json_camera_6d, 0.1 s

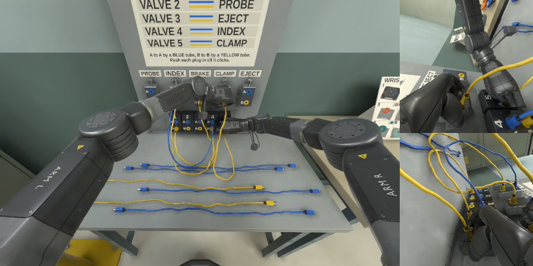R 126 -8 780, -19 16 97, -98 -13 -17, 2, tips 19 35 105, 19 59 107, 7 45 63, -10 44 56, -22 42 51. L 115 -130 680, 17 16 97, -98 14 15, 2, tips 19 -34 106, 18 -58 108, 7 -45 62, -10 -43 56, -22 -42 51. Base. Head 0 38. Camera 562, 0 -75 -66
{"right": {"position": [0.126, -0.008, 0.780], "rotation": [-0.095, 0.980, -0.177, -0.978, -0.125, -0.169], "gripper": 0.002, "thumb": [0.019, 0.035, 0.105], "index": [0.019, 0.059, 0.107], "middle": [0.007, 0.045, 0.063], "ring": [-0.010, 0.044, 0.056], "little": [-0.022, 0.042, 0.051]}, "left": {"position": [0.115, -0.130, 0.680], "rotation": [0.116, 0.976, -0.184, -0.978, 0.144, 0.149], "gripper": 0.002, "thumb": [0.019, -0.034, 0.106], "index": [0.018, -0.058, 0.108], "middle": [0.007, -0.045, 0.062], "ring": [-0.010, -0.043, 0.056], "little": [-0.022, -0.042, 0.051]}, "base": [0.000, 0.000, 0.000], "head": [0.001, 0.656]}

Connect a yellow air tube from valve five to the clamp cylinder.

{"right": {"position": [0.127, -0.009, 0.780], "rotation": [-0.101, 0.979, -0.179, -0.978, -0.130, -0.162], "gripper": 0.000, "thumb": [0.019, 0.037, 0.104], "index": [0.019, 0.056, 0.106], "middle": [0.007, 0.045, 0.063], "ring": [-0.011, 0.043, 0.055], "little": [-0.022, 0.042, 0.051]}, "left": {"position": [0.111, -0.131, 0.682], "rotation": [0.125, 0.975, -0.186, -0.979, 0.152, 0.139], "gripper": 0.000, "thumb": [0.019, -0.036, 0.105], "index": [0.018, -0.055, 0.107], "middle": [0.007, -0.045, 0.062], "ring": [-0.010, -0.044, 0.056], "little": [-0.021, -0.042, 0.051]}, "base": [0.000, 0.000, 0.000], "head": [0.001, 0.656]}
